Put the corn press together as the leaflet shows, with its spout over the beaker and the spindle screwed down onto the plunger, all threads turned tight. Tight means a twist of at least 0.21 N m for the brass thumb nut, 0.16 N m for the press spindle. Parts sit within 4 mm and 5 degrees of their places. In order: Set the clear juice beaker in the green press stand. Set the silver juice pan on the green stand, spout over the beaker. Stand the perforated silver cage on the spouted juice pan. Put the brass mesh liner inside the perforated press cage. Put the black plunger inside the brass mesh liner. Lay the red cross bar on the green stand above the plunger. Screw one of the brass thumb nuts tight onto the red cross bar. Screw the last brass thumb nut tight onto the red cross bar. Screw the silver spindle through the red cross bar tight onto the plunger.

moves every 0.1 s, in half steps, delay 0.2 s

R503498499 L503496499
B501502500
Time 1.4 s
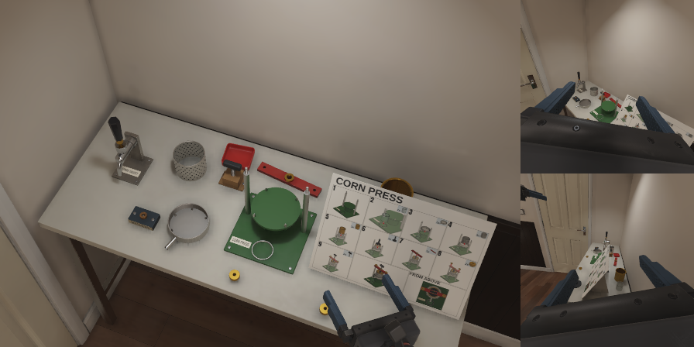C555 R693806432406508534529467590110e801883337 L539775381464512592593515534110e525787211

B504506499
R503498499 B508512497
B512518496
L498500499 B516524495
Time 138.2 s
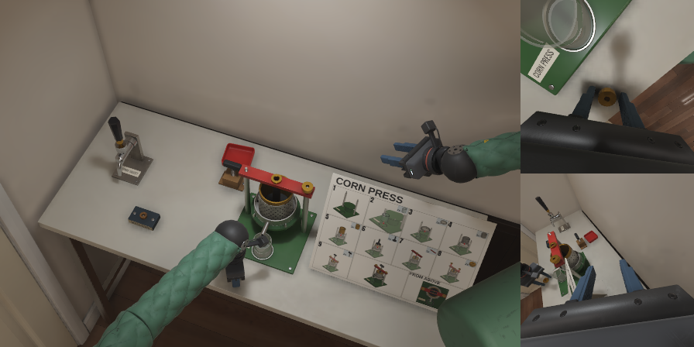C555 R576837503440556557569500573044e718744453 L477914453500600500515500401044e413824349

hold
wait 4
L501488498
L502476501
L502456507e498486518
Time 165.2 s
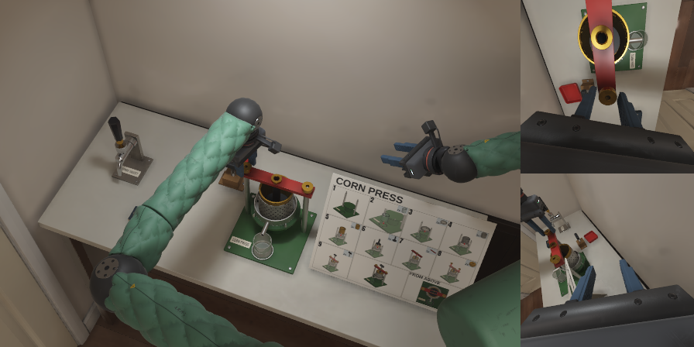C555 R576837503440556557569500573044e719744453 L485858505500600500454501411039e426805392

L501496498502448501500
hold
hold
L499496497500500500500
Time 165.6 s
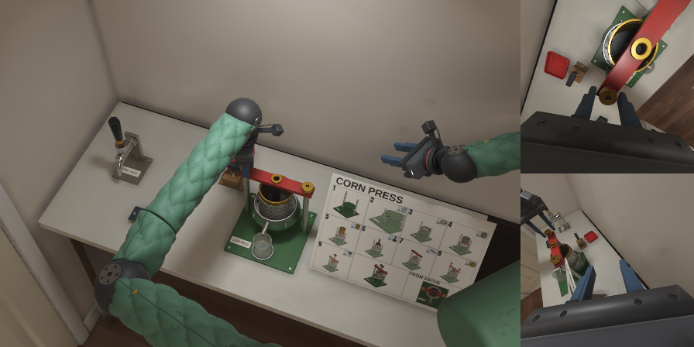C555 R576837503440556557569500573044e719744453 L485858505500600501503501400039e426807391

L499498497500500500485
L499498497500516500500
L499498497500540500500
L498496499500568500500
L498496499500596500500e504478518
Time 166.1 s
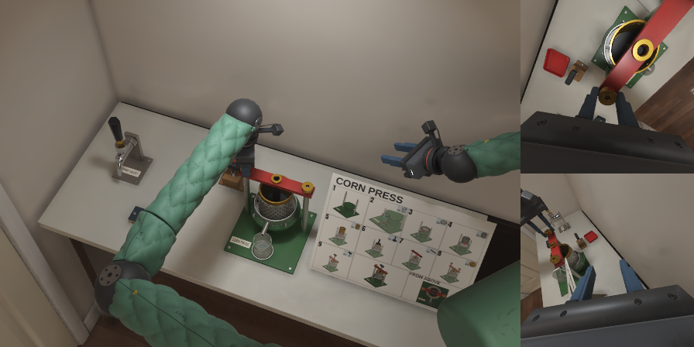C555 R576837503440556557569500573044e719744453 L485858505500600501496501400030e426806391

L498496499500612500493
L498496499500618500504
L498496499501618503500e504478518
L498496499501618503500
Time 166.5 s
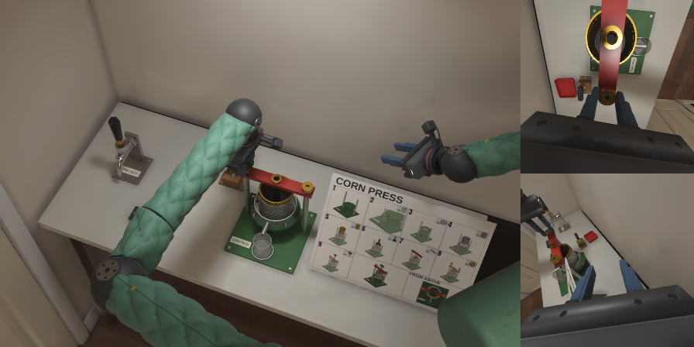C555 R576837503440556557569500573044e719744453 L485859505501600500434500425030e425802392

L498496499502618501500
L499496497500618500500e505480517
L499496497500616500500
L499496497501618503500
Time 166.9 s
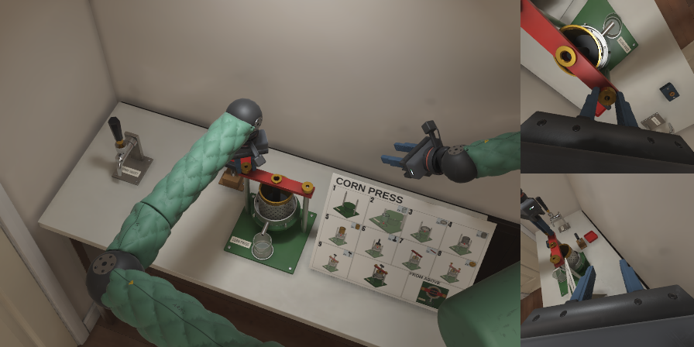C555 R577837503440556557569501573044e719744453 L485859505500600500400500498030e423797393

L498496499501620503500e508482518
L498496499502618501500
L498496499500616500500
L498496499499614502500e510488519
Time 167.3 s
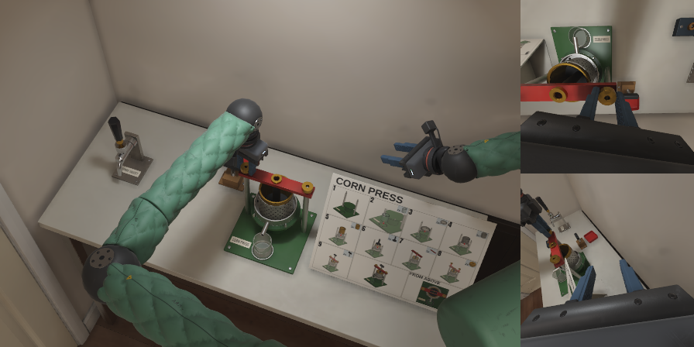C555 R576837503440556557569500573044e719744453 L485859505500600500432500574030e422793394

L498496499501618503500
L498496499502618501500e507484515
L498496499502616501500
L498496499502618501500
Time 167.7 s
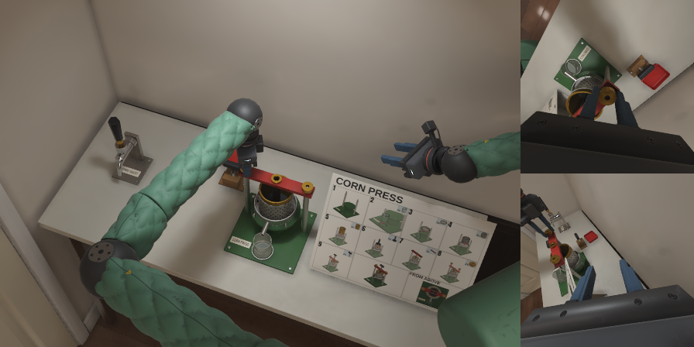C555 R576837503440556557569500573044e719744453 L485859505500600500508500600030e422789395

L498496499502618501500e509488516
L498496499502616501500
L498496499502616501500
L498496499502616501500e509490516
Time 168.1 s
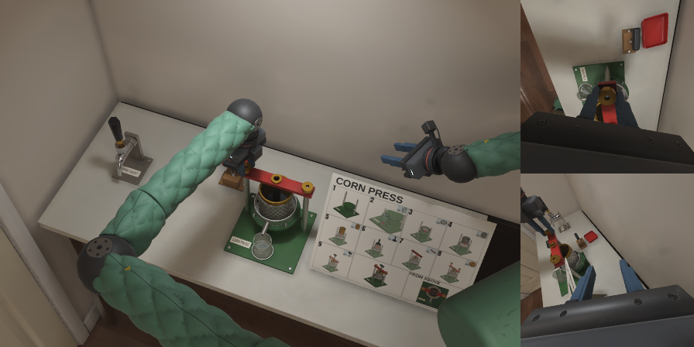C555 R576837503440556557569500573044e719744453 L485859505500600500579500561030e421786395

L498496499502616501500
L498496499502566501510
L498496499500476500500
L498496499500410500500e513514511
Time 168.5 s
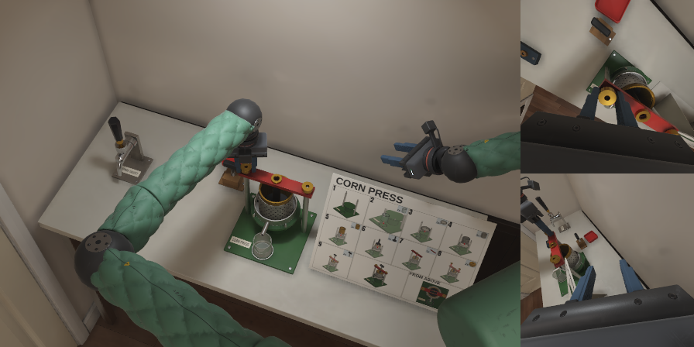C555 R576837503440556557569501573044e719744453 L485859505500600500599500485029e421784396

L501498498500384500500
L501496498500382500500
L501498496500382500500e514520509
L499496496500384500500
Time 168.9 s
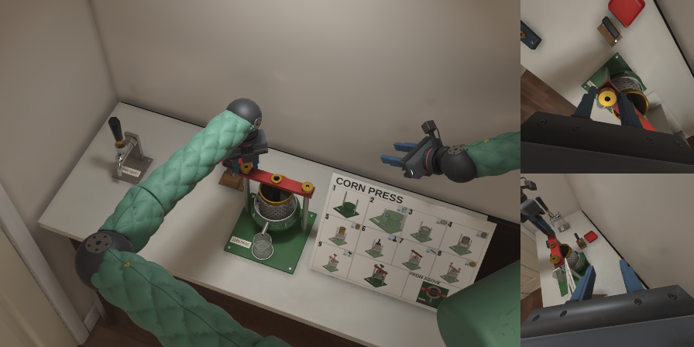C555 R576837503440556557569500573044e719744453 L485859505500600500590500543040e421786395

L499496497500382500500
L499498497500382500500e514520509
L501498498500382500500
L501498498500384500500
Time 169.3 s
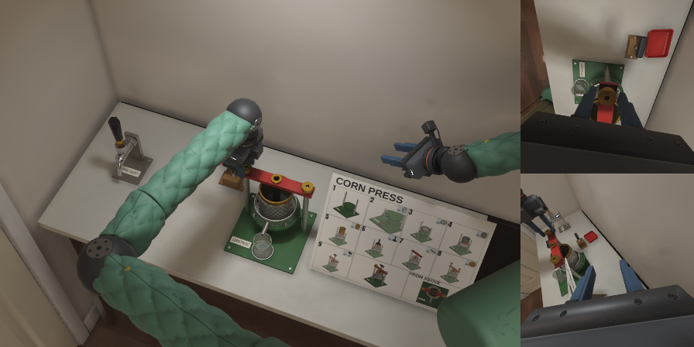C555 R576837503440556557569500573044e719744453 L485858505500600500527500596040e422789395

L501498498500384500500e516522510
L499498497500384500500
L499496497501384498500
L501498496501380498500e514524507
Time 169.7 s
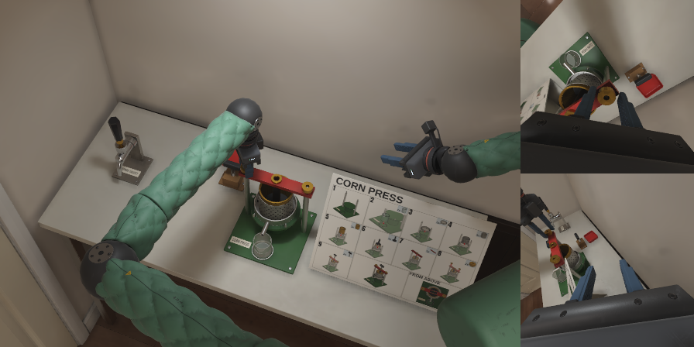C555 R576837503440556557569500573044e719744453 L485859505500600500448500585040e422793394

L501496496500382500500
L501496498500384500500
L499498497500384500500
L499498497500396500500e517522511
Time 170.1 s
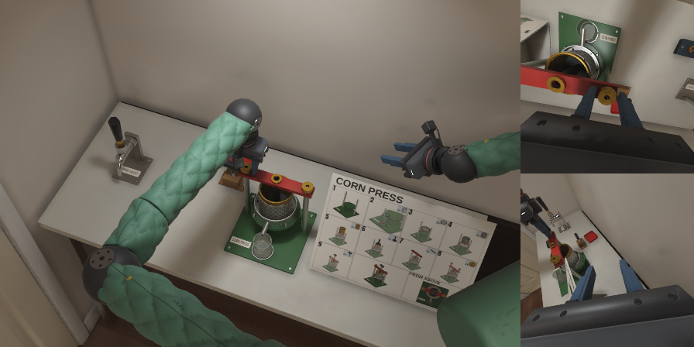C555 R576837503440556557569500573044e719744453 L485859505500600500400500507040e423797393

L501498498500418500500
L501496498500446500500
L501498496500476500500
hold
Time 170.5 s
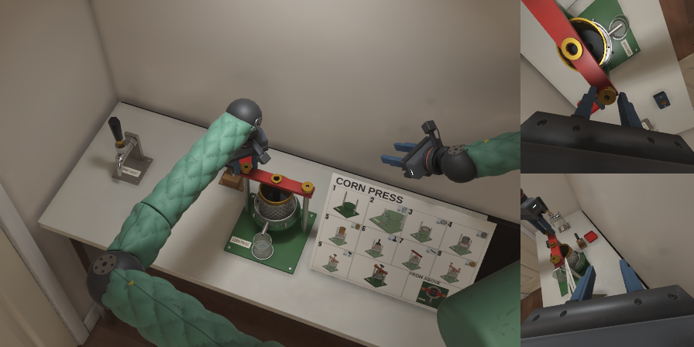C555 R576837503440556557569500573044e719744453 L485859505500600500412500452040e424800393

hold
hold
L499496497500522500484
L499496497500550500500
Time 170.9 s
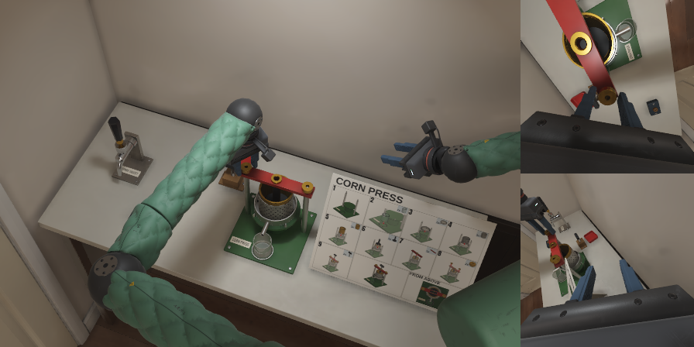C555 R576837503440556557569500573044e719744453 L485859505500600500415500447040e424800393

L499496497500582500500e505484515
L499498497500602500500
L499498497500614500500
L499498497500618500493e507482517
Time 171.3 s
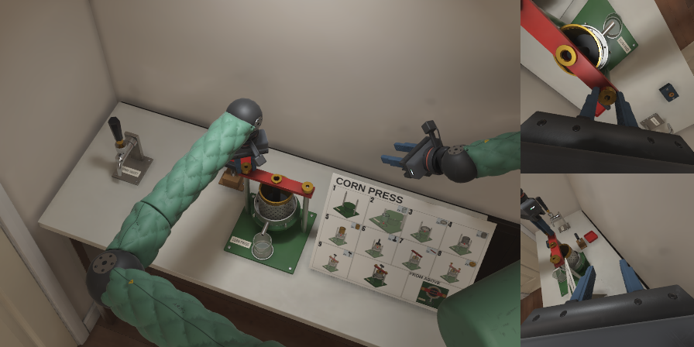C555 R577837503440556557569500573044e719744453 L485859505500600500400500496030e423797393

L499498497500616500504
L499498497502616501500
L499498497502616501500
L499498497500616500500e508484518
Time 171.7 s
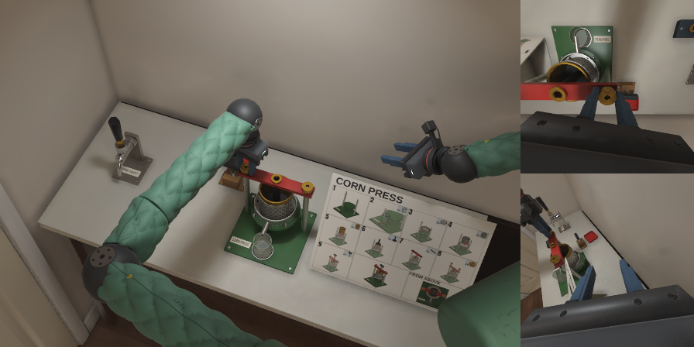C555 R577837503440556557569500573044e719744453 L485859505500600500431500572030e422793394

L498498499499618502500
L498496499501618503500
L498496499502616501500e508490513
L498496499502612501500
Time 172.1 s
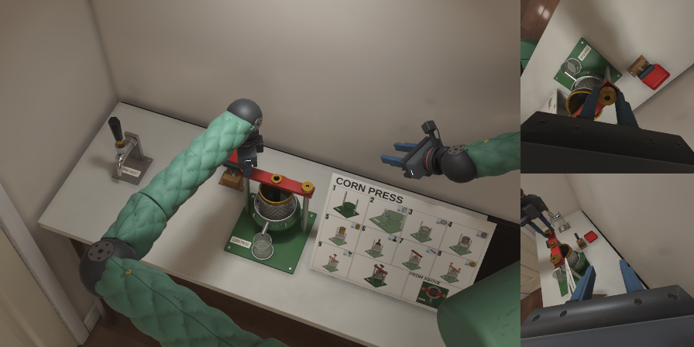C555 R576837503440556557569500573044e719744453 L485859505500600500507500600030e422790395

L498496499502588501500
L499496497500496500500
hold
L501498496
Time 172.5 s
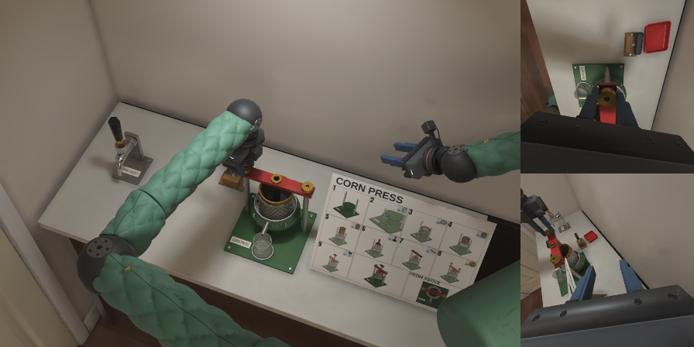C555 R576837503440556557569500573044e719744453 L485859505500600500546500589030e422788395

hold
hold
L501496496500514500490
L501494496500528500500e510496514
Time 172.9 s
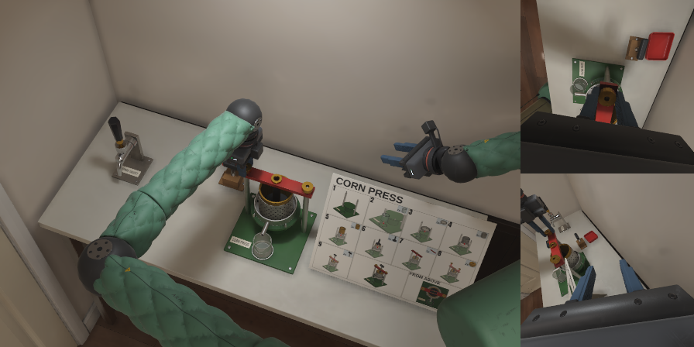C555 R576837503440556557569500573044e719744453 L485859505500600500544500590030e422789395

L501494496500536500500
L499494497500538500500
L499494497500538500500
L499494497500538500500
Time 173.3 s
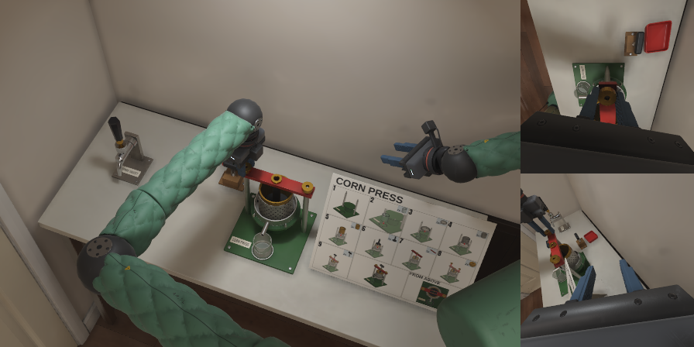C555 R576837503440556557569501573044e719744453 L485859505500600500562500578030e421788395

L501496496500536500500
L501496496500536500500
L499496497500538500500
L499496497500538500500e512498515
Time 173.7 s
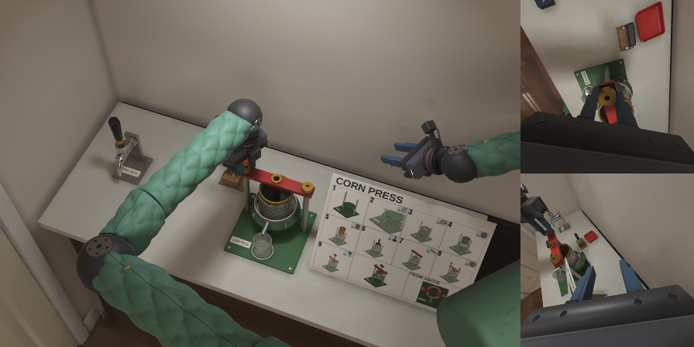C555 R576837503440556557569500573044e719744453 L485859505500600500580500560030e421787395

L499496497500538500500
L501496498500540500500
L501496498500538500500
L501496496500538500500
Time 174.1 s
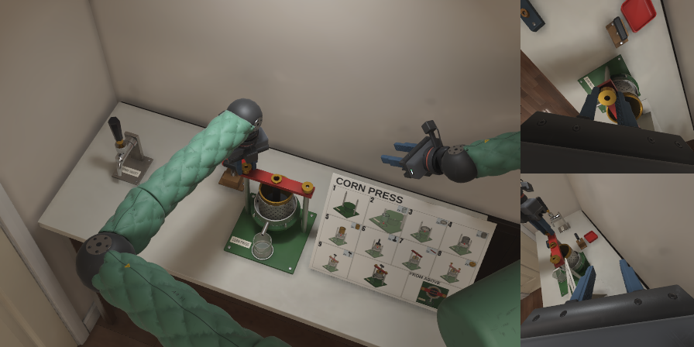C555 R576837503440556557569500573044e719744453 L485859505500600500593500537030e421786395

L499496496501536498500
L499496497501534498500e509496512
L499496497502522501500
hold
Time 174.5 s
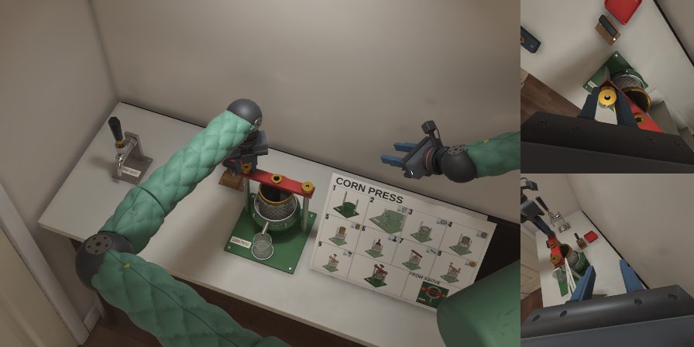C555 R576837503440556557569500573044e719744453 L485859505501600500599499512029e421785395

L501496498
L501496498500502500500
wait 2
L501496498500516500500
L501496498500528500500
